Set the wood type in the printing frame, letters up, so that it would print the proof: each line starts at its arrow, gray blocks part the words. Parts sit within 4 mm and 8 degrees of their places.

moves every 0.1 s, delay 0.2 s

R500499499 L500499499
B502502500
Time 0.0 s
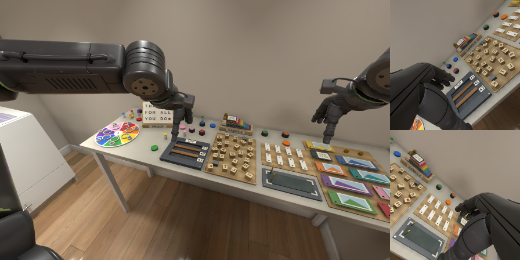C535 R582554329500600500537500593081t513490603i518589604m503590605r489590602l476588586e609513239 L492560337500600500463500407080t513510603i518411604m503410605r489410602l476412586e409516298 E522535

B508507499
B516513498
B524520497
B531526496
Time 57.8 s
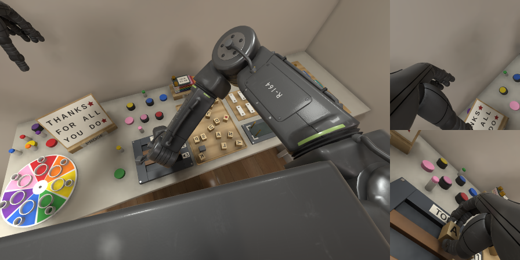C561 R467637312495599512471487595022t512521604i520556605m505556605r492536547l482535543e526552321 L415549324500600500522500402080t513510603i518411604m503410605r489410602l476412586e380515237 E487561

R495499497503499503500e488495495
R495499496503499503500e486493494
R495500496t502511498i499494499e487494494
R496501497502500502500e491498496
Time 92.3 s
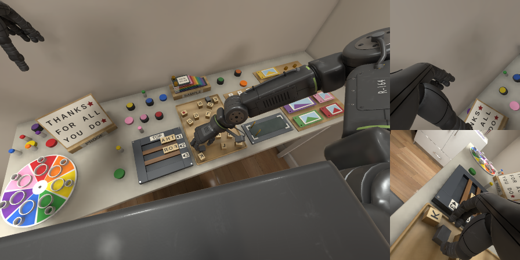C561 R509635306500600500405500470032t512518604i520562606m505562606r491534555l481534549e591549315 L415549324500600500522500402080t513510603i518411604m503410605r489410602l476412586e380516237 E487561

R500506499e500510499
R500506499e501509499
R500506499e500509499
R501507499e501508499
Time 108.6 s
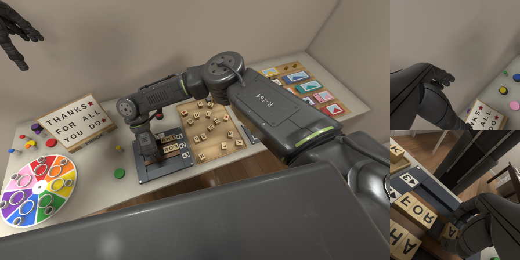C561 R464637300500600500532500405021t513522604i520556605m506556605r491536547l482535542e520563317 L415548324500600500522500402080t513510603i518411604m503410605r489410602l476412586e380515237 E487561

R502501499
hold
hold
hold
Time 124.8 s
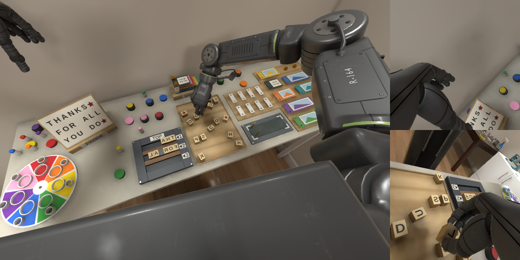C561 R508625340503600503447504415022t513522604i520556606m505556605r492534551l482533546e571546323 L415549324500600500522500402080t513510603i518411604m503410605r489410602l476412586e380516237 E487561

R461500469506543492500r500501498l500501498e478480503
R461500469505543493500e467475503
R461499469503543494500e460479503
R462499469501543496500e462491503
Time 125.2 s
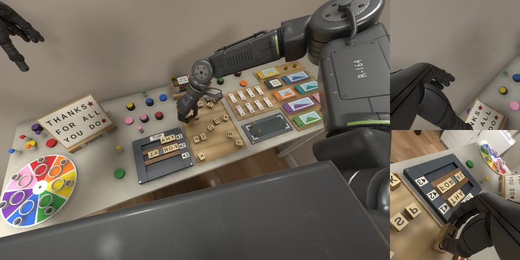C561 R495624330516598507413518455022t512522604i520556606m505557605r492534549l482534544e568539324 L415549324500600500522500402080t513510603i518411604m503410605r489410602l476412586e380516237 E487561

R463499470500544499500e468506503
R464500470500544503500r500501499e475517504
R465500471502544506500
R465499471504544509500
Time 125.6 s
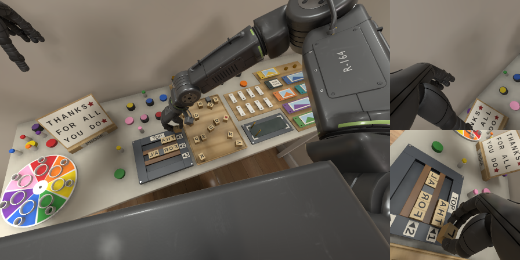C561 R482624319525597499403525506022t512522604i520556606m505557605r492535547l482535543e555534325 L415549324500600500522500402080t513510603i518411604m503410605r489410602l476412586e380516237 E487561

R465500471506544510500
R465501471507543510500e452532495 Le500501501
R466505471508542509500e440526488
R468510472508539508500e436523482
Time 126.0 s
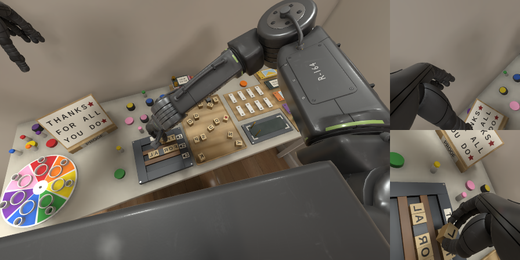C561 R468625308514599491419517556022t512522604i520556606m505557605r492536547l482535542e544544326 L415549324500600500522500402080t513510603i518411604m503410605r489410602l476412586e380516237 E487561

R474515476507532505500e436510477
R481516482506524503500e444497476
R490514489504515502500e461493481
R496510494502508501500e480499489
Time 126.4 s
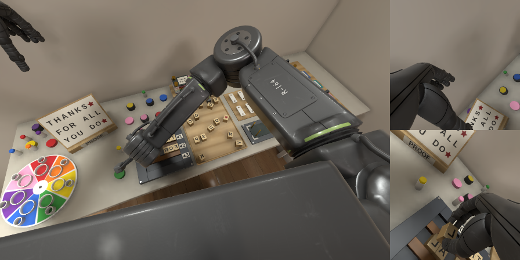C561 R456628299502600497453504588022t512522604i520556606m505557605r492536547l482535542e523552320 L415549324500600500522500402080t513510603i518411604m503410605r489410602l476412586e380516237 E487561

R500506498e493501496
hold
hold
hold
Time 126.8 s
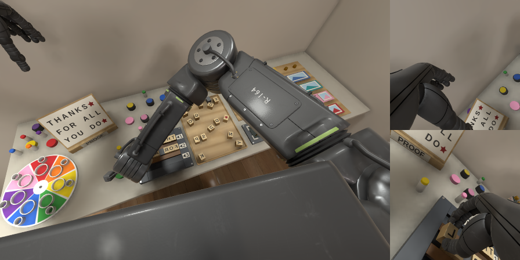C561 R453632296500600500466500594022t512522604i520556606m505557605r492536547l482535542e513551315 L415549324500600500522500402080t513510603i518411604m503410605r489410602l476412586e380516238 E487561

hold
R500500499500501499500
R500502499501501498500e492498495
R500504499501501498500
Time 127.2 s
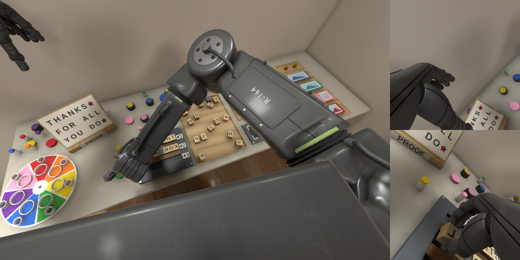C561 R453632296500600500466500594022t512522604i520556606m505557605r492536547l482535542e513551315 L415549324500600500522500402080t513510603i518411604m503410605r489410602l476412586e380516237 E487561

R502504499
R504504500
R504504500
R503505500
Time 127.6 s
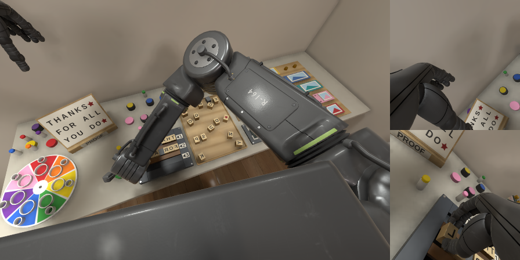C561 R453634296502600501467500594022t512522604i520556606m505557605r492536547l482535542e511551314 L415549324500600500522500402080t513510603i518411604m503410605r489410602l476412586e380516237 E487561

R501505500
R500505499
R500505499
R501506499e501508500
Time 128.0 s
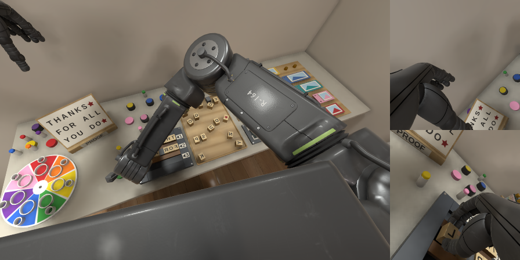C561 R453636297502600501467500594022t512522604i520556606m505557605r492536547l482535542e511552314 L415549324500600500522500402080t513510603i518411604m503410605r489410602l476412586e380516237 E487561

R501506499e501508500
R502504500e501507500
hold
hold
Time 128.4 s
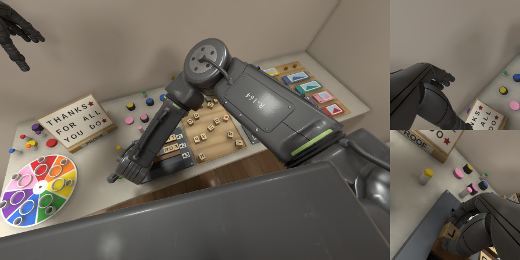C561 R453638297502600501467500594022t512522604i520556606m505557605r492536547l482535542e511554314 L415549324500600500522500402080t513510603i518411604m503410605r489410602l476412586e380516237 E487561

R501499499
hold
Rt501509498
R501500499t500503499i500498499m500498499
R501501499t500499500i500501500m500501500
Rt500499500i500502500
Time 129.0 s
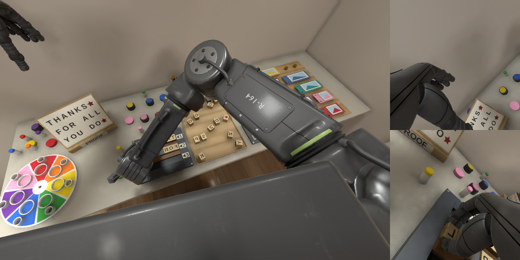C561 R453638297502600501467500594022t512522604i520556606m505557605r492536547l482535542e511555314 L415549324500600500522500402080t513510603i518411604m503410605r489410602l476412586e380516237 E487561

R501499499t500499500i500502500m500502500
R501494499t500498500i500503500m500503500
R501488500t500497500i500503500m500504500e500489501
R502480500i500503500r500500501l500500501e501481502
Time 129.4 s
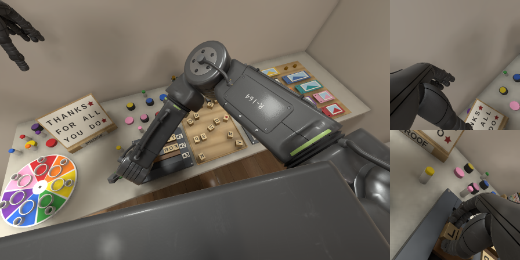C561 R453638296502600501467500594025t512520604i520558605m505558605r492536547l482535542e511555314 L415549324500600500522500402080t513510603i518411604m503410605r489410602l476412586e380516237 E487561

R504474500500499500500r500499503l500499503e502476503
R513472503500496499500r500498507l501498505e515478509
R522475507500492500500l500499503e528483516 Le501498499
R537483512500487500500r500500503e548495523
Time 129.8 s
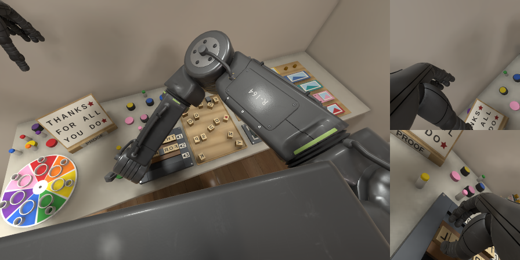C561 R454633297502600501467500594031t512518604i520561605m505562605r492535548l481535543e511550314 L415549324500600500522500402080t513510603i518411604m503410605r489410602l476412586e380516237 E487561

R549491516500483500500r500500502l500500501e563500525
R559497518500480500500r500500502e574495523
R564500518500478500500e578486516
R566500516499477500500l501499503e582479508
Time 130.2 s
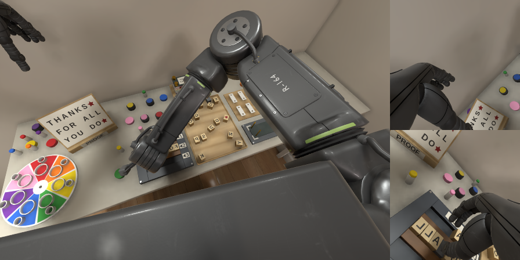C561 R465626301502600501454500589032t512517604i520562605m505562605r492534553l482534547e527546322 L415549324500600500522500402080t513510603i518411604m503410605r489410602l476412586e381515237 E487561

R567500513499476500500e594488499
R567499511499476500500l500500501e606499487
R568500510499477500500l500500501e610505473
R569500509499477500500e607502458
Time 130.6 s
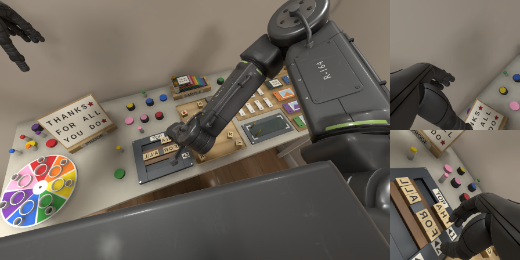C561 R488626307501600501430500572032t512517604i520562605m505562605r492534555l482532549e556541326 L415549324500600500522500402080t513510603i518411604m503410605r489410602l476412586e380516237 E487561

R569500508499477500500e595496447
R563500505500478500500e578494444
R556501503500481500500e563502443
R552503503499482500500e552512442
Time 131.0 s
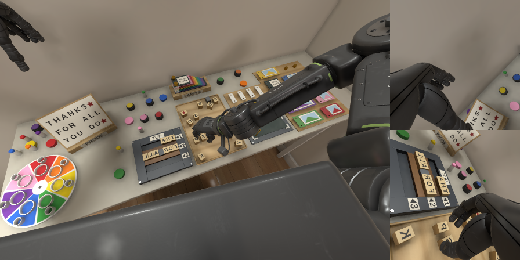C561 R512626310501600501412501548032t512517604i520562605m505562605r492534555l482532550e595542312 L415549324500600500522500402080t513510603i518411604m503410605r489410602l476412586e380516237 E487561

R552507503499482500500e544519441
R552512501499482500500e535521445
R546516499500484500500e523518458
R537518498499487500500e512513472
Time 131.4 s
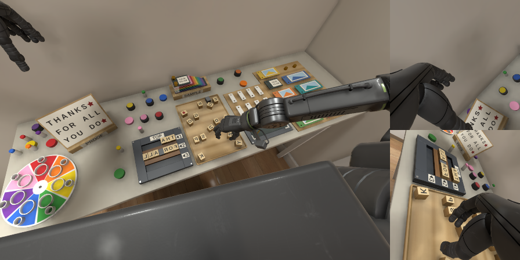C561 R532627312500600501403500526032t512517604i520562605m505562605r492534555l482532550e616545291 L415549324500600500522500402080t513510603i518411604m503410605r489410602l476412586e380515237 E487561

R523516499499492500500e505508487
R512513500e500505498
R505508500500498499500
hold
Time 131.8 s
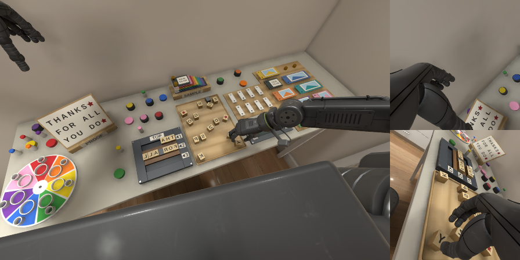C561 R546633312499600500400499509032t512517604i520562605m505562605r492534555l482532550e622550279 L415549324500600500522500402080t513510603i518411604m503410605r489410602l476412586e379515237 E487561

hold
hold
hold
R499501499
